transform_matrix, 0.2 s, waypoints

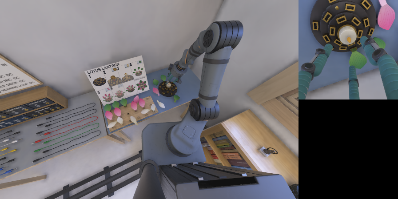R 547 -51 94, 24 15 -96, -65 76 -5, 66. Base. Head -4 61. Camera 5 164 759, 48 -3 -88, -7 -100 0
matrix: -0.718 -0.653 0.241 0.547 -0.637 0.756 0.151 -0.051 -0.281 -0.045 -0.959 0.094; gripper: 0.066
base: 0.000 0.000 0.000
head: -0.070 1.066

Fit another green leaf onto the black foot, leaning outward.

matrix: -0.929 -0.352 0.113 0.510 -0.335 0.931 0.145 -0.071 -0.156 0.097 -0.983 0.090; gripper: 0.064
head: -0.073 1.065
